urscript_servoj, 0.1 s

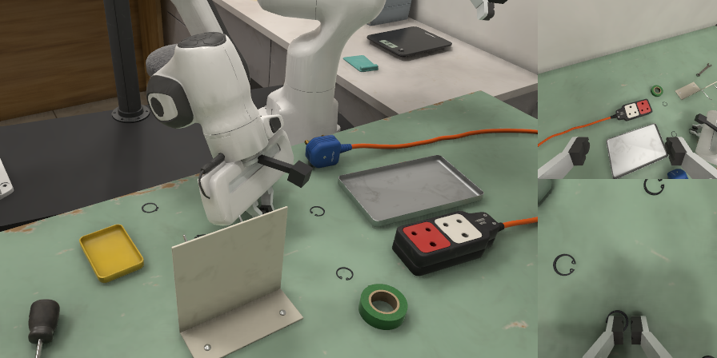R joints -85 -31 149 132 43 1 -8, 387 115 838, 34 23 -91, 58 -81 2, 8. L joints 33 -66 -53 160 -41 32 -183, 461 440 1153, 68 -28 -67, -31 -95 8, 80. Camera 948 -140 1362, -73 34 -60, 39 92 5
servoj([-1.4828, -0.5394, 2.6010, 2.3020, 0.7498, 0.0233, -0.1439]) # right
rq_move(231) # right
servoj([0.5839, -1.1554, -0.9220, 2.7899, -0.7106, 0.5558, -3.1945]) # left
rq_move(0) # left

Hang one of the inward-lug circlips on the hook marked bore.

servoj([-1.4888, -0.5408, 2.6072, 2.3009, 0.7516, 0.0212, -0.1468]) # right
rq_move(227) # right
